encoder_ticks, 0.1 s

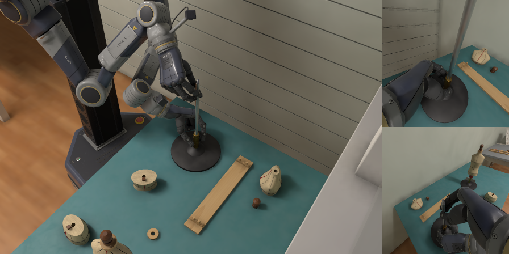R joints -26 37 -22 103 -29 -107 93, 508 23 268, 45 37 -81, 64 -77 0, 2, tips 14 38 124, 24 54 125, 6 56 125, -10 43 56, -22 42 51. L joints -26 22 -28 75 -44 -95 146, 509 25 60, 67 -10 -74, -14 -99 1, 22, tips 15 -28 124, 24 -65 125, 6 -66 125, -10 -40 66, -21 -39 60. Torso joints 548. Base. Camera 1035 -482 989, -47 44 -77, 67 74 1
1753,2472,1796,3216,1713,833,3111,2,14,38,124,24,54,125,6,56,125,-10,43,56,-22,42,51,1747,2294,1728,2900,1549,966,3708,22,15,-28,124,24,-65,125,6,-66,125,-10,-40,66,-21,-39,60,548,0,0,2048

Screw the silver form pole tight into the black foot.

1753,2472,1796,3217,1713,832,3110,0,17,48,121,22,48,123,6,49,122,-11,42,56,-21,41,52,1666,2407,1775,2747,1597,835,3848,22,15,-28,125,24,-65,125,6,-66,125,-10,-40,66,-21,-39,60,548,0,0,2048
